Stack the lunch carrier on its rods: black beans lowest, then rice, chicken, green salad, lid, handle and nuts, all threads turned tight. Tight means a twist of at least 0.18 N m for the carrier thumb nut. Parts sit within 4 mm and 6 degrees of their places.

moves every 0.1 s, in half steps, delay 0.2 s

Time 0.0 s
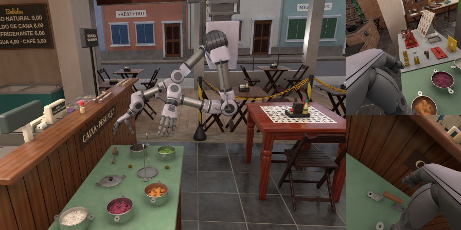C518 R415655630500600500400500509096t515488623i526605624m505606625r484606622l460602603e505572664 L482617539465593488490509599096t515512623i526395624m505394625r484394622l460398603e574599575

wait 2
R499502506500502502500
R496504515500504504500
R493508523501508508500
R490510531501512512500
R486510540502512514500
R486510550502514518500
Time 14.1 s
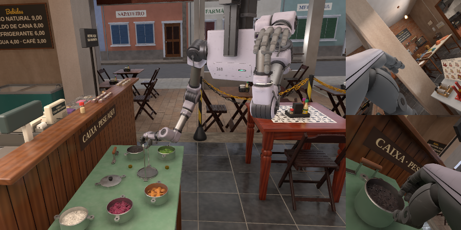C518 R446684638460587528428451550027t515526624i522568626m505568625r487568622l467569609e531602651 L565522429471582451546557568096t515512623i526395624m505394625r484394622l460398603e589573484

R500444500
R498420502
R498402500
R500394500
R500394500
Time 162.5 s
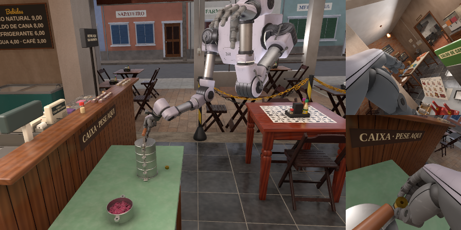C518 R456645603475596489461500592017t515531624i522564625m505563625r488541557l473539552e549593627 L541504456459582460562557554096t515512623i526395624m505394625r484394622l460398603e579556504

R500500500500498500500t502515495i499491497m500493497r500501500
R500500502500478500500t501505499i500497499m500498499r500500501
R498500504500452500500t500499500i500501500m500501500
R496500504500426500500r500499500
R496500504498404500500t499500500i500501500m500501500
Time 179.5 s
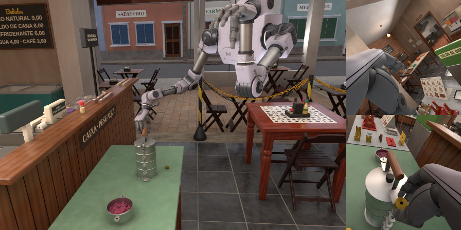C518 R455645604521596481434500425022t515528624i522564625m505566626r489540565l473538559e529583671 L541504456459582460562557554096t515512623i526395624m505394625r484394622l460398603e579556504

R504502500500590500500t502516495i499493498m500491497r500500497l500500497
R506500497500600500500t503522493i499489497m500489496
R506500497500602502500r500500497
R504500496502604502500t504521493i499489497m500490497r500500497l500500498
R504500496502610500500m500491497l500500498
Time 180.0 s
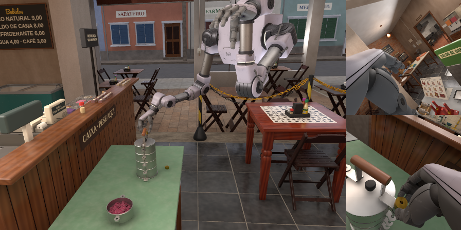C518 R455645604500596472400501501018t514531624i522564625m505563624r489540563l473538557e550592660 L541504456459582460562557554096t515512623i526395624m505394625r484394622l460398603e579556504

R501500494502610500500r500500497l500500498
R501500494502608500500r500501497l500501498
R499498494502592502500
R499498494502570502500t505521493r500501498l500501498
R498498496502540500500
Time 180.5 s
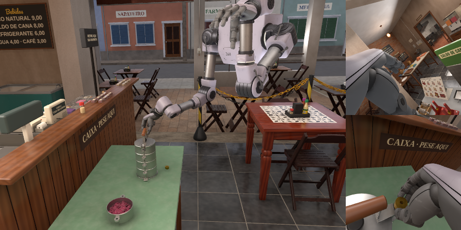C518 R456645604477596484444501583018t514530624i522563625m505563625r488541558l473538554e551594632 L541504456460582460562557554096t515512623i526395624m505394625r484394622l460398603e579556504

Rr500501498l500501498
R498498500500502500500
hold
R498498498500496500500t503516495i499492497m500493497r500501500
R496498500500478498500t501505499i500497499m500498499r500500501
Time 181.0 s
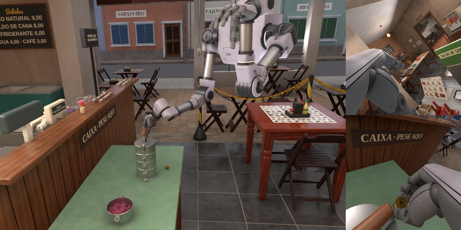C518 R456645604474596489459500591018t515531624i522564625m505563625r488542556l472540551e548594627 L541504456460582460562557554096t515512623i526395624m505394625r484394622l460398603e579556504

R494500501500454498500t500499500i500501500m500501500
R494500503500424500500r500499500
R496500502500404500500i500501500m500501500
R496500504500396500500t500499500i500501500m500501500
R496500502498396500500i500502500m500502500
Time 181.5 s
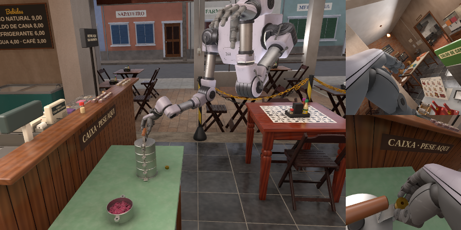C518 R455645604485596478418500557021t515529624i522565625m505565625r488542557l472540551e554595642 L541504456460582460562557554096t515512623i526395624m505394625r484394622l460398603e579556504

R496498502498398500500t500498500
R496500502498400500500i500501500
R496500500498404500500r500500502l500499502
R496500500498406498500r500499505l500499504
R496500500500408498500r500498506l500499505
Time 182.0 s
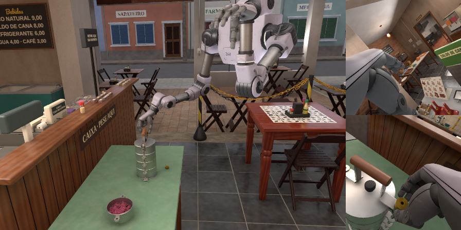C518 R455645604509596475406500466025t515527624i522567625m505567625r488542557l472539552e543589666 L541504456459582460562557554096t515512623i526395624m505394625r484394622l460398603e579556504

R496496498500414498500r500499506l500499505
R498496498498448498500r500500505l500499504
R500498500498482498500m500501500r500500503
hold
Rl500500501
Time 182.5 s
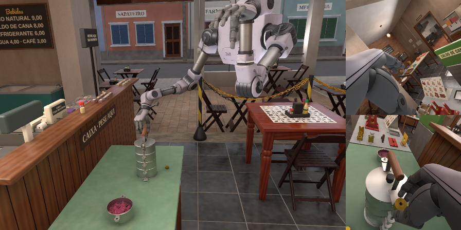C518 R455645604522596483440500420025t515526624i522567625m505567625r489540565l473538559e527583670 L541504456459582460562557554096t515512623i526395624m505394625r484394622l460398603e579556504

Rt500501500i500498500m500499500r500500501
R502502502500504500500t500504500i500495500m500496500
R502502502500512500500
R504502502500530498500t500504500i500499500m500496500
R504502502500550498500i500497499m500499499
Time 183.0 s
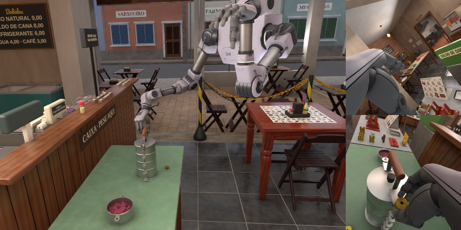C518 R455645604522596483438500421022t515529624i522565626m505565625r489540566l473538559e528583670 L541504456459582460562557554096t515512623i526395624m505394625r484394622l460398603e579556504

R506502501502572500500t502511497i499493498m500496498r500500498l500500498
R506502501502590500500t503519493i499488496m500491496r500500497
R506502499500598500500t503521492i499487496m500490496l500500497
R506502499500602502500t503520493i499486496m500489496r500500497
R506500497502606502500r500500497l500500498
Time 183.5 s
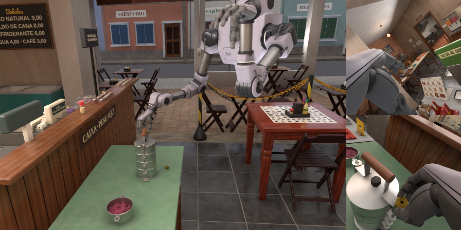C518 R455645604507596473402501481017t514532623i522565625m505564625r489540564l473538557e546590664 L541504456459582460562557554096t515512623i526395624m505394625r484394622l460398603e579556504

R506500497502608500500l500500498
R504502496502610500500m500491496r500500497l500500498
R504500496502606500500
R504500496502590500500m500492497r500501497l500501498
R502500498504568500500
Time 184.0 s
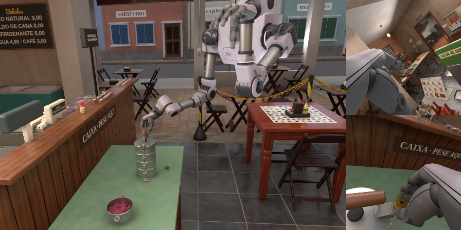C518 R455645604483596478425501566017t514531624i522564626m505563624r489540560l473538554e554595642 L541504456459582460562557554096t515512623i526395624m505394625r484394622l460398603e579556504

R502500498502538500500t504519494i499488496r500501498l500501498
R500500500502514500500t503512496i499491497m500495498r500501498l500501498
hold
Rr500501499l500501499
R500500500500496500500t502510498i499494499m500497499
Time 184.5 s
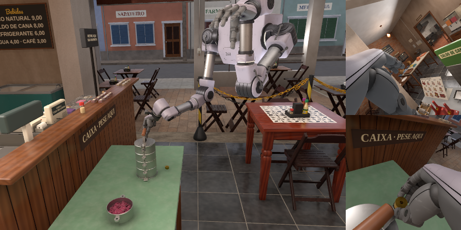C518 R455645604475596489459500591018t515531624i522564625m505563625r488542556l472539551e548593627 L541504456459582460562557554096t515512623i526395624m505394625r484394622l460398603e579556504

R500498502500476500500t501504500i500498500m500499500
R498498502500452500500t499500500i500501500m500501500r500499501l500499501
R496500504498426500500t499499500
R496502502498406498500i500501500m500501500
R496500504500394500500t500499500i500501500m500501500
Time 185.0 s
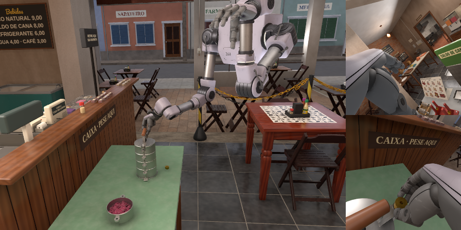C518 R455645604479596483438500578020t515529624i522565626m505564625r488542556l472539551e551594632 L541504456460582460562557554096t515512623i526395624m505394625r484394622l460398603e579556504

R496498502498396500500t500498500i500501500m500502500
R496498502498398500500m500502500
R496498500498398500500m500501500
R496500498498404500500
R496500500498404498500t500501500
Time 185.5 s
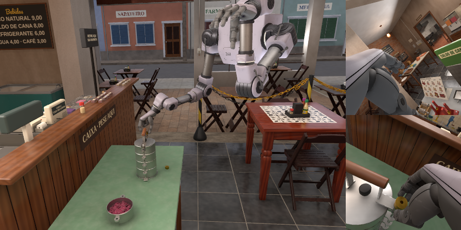C518 R455645604505596474401501483025t514527624i522567626m505566625r488541557l473539552e547591663 L541504456459582460562557554096t515512623i526395624m505394625r484394622l460398603e579556504

R496500500498406498500
R496496498498416498500
R498496498498450498500
hold
R502502500500496498500t500499500i500501500r500499503l500500502
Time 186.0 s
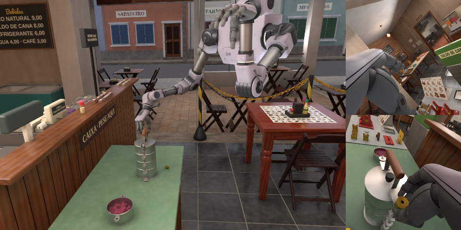C518 R455645604521596483439500420024t514528624i522567626m505566625r488541557l473539552e528583670 L541504456459582460562557554096t515512623i526395624m505394625r484394622l460398603e579556504

Rr500499504l500499504
R500500500l500499503
R502500500500502500500t501502500i500496499m500499500r500500507l500499506
R500500500500506500500t501505500i499493499m500496500
R500502500500512498500m500501500
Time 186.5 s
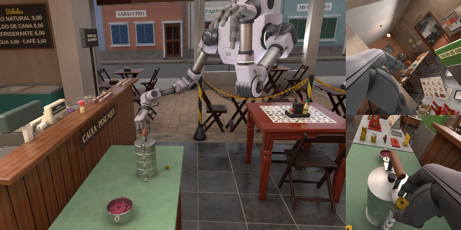C518 R455645604522596483440500420025t514527624i522567626m505566625r489540562l473538556e527583670 L541504456459582460562557554096t515512623i526395624m505394625r484394622l460398603e579556504

R500502500502528498500t500504499i500498500m500499500r500500501
R502502502502550500500t501512496i500495498m500495498r500500497l500500498
R504502502500574502500t502521493i499491497m500491497
R504502502500590502500t503521492i499489496m500491496r500500497l500500497
R504500500500598500500t503521493i499487496m500491497r500500497l500500497
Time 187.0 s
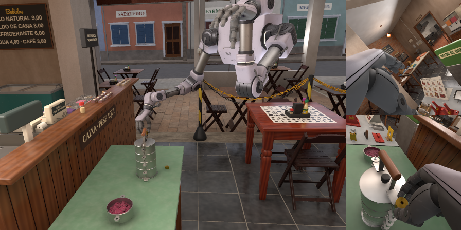C518 R455645604517596478420501441019t515531624i522565625m505564625r489540564l473538559e533585670 L541504456459582460562557554096t515512623i526395624m505394625r484394622l460398603e579556504

R504500500502600500500
R504500498502606502500m500491497r500500497l500500498
R502500498502608502500r500501497l500500498
R502500498502610500500
R502500496502608500500r500501497l500501498
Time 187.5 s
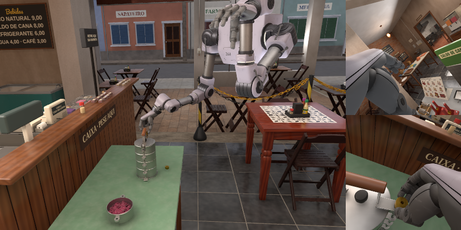C518 R455645604490596474409501540017t514531624i522564625m505563625r489541559l473538554e554594648 L541504456460582460562557554096t515512623i526395624m505394625r484394622l460398603e579556504

R502500496502592502500
R502500496502570500500
R500500498502538500500r500501499l500501499
R500500500502512500500
hold
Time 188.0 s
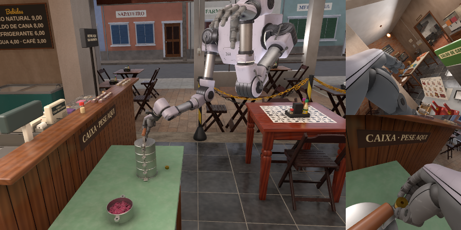C518 R455645603475596488458500591017t514531624i522564625m505564625r488542556l473539552e548594628 L541504456459582460562557554096t515512623i526395624m505394625r484394622l460398603e579556504

Rt503513496i499492498m500495498l500501499
R500500500500496498500t503510497i499494498m500496498
R498500502500478498500t501504499i500498499m500499499
R498500504500452500500t499500500i500499500m500499500l500499501
R496500504500426500500t499500500i500501500m500501500
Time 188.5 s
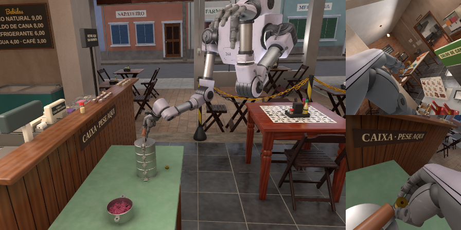C518 R455645604477596487453501588019t515531624i522564625m505564624r488543556l472540551e549594629 L541504456459582460562557554096t515512623i526395624m505394625r484394622l460398603e579556504

R496500504500404500500t499500500
R496500504498394500500t499500500i500501500m500502500
R496500504498396500500t500499499i500502500m500502500
R494498503498396500500
R496498500498398500500m500501500
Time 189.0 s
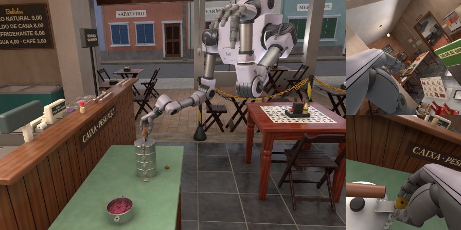C518 R455646604493596474405501532022t514528625i522566625m505565625r488543556l473539552e553594647 L541504456460582460562557554096t515512623i526395624m505394625r484394622l460398603e579556504

R496498498498402500500m500499500
R496498500498404498500m500499500
R496498500498408498500r500499503l500499502
R496498498498416498500t500499501m500501500r500498505l500499503
R498496498498448498500r500499505l500499504
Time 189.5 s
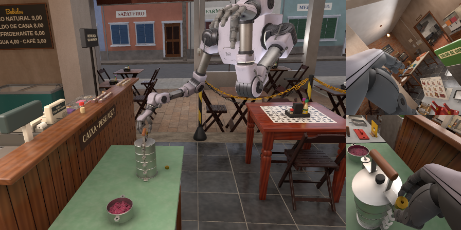C518 R455646604518596480423501436024t514528623i522567625m505566625r488542557l473539553e534585670 L541504456460582460562557554096t515512623i526395624m505394625r484394622l460398603e579556504

R498496498498480498500r500499503
Rr500499503l500500503
Rr500499504
Rt501502500i500499500r500500504l500500503
R502502500500506500500t501505500i500495500m500496501
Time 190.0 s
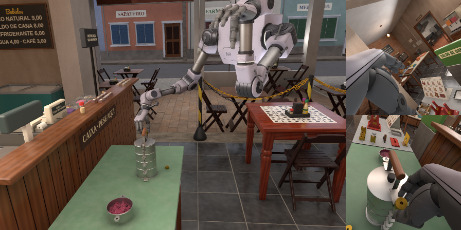C518 R455645604523596484440500420025t514527624i522567625m505567625r489540563l473538557e527583670 L541504456459582460562557554096t515512623i526395624m505394625r484394622l460398603e579556504

R504502500500512500500t501505500
R504502502500530500500t501500500i500495500m500496500
R502502502500550500500t500504499i500498499m500498499
R506504501500572500500t501514496i500494498m500495497r500500498l500500498
R506502501502590500500t502521493i499491497m500491496r500500497
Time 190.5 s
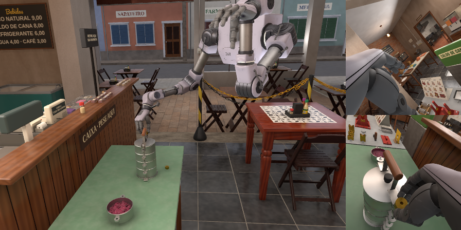C518 R455645604519596479424500435020t515529625i522564626m505565626r489540566l473538560e533585671 L541504456459582460562557554096t515512623i526395624m505394625r484394622l460398603e579556504

R506502501502600502500t502522493i499490497m500490496l500500497
R504502500502604502500i499488496m500488495r500500497
R504500500502604502500r500500497l500500498
R504500500502608500500l500500498
R504502498502612500500i499489497m500490496r500500497l500500498
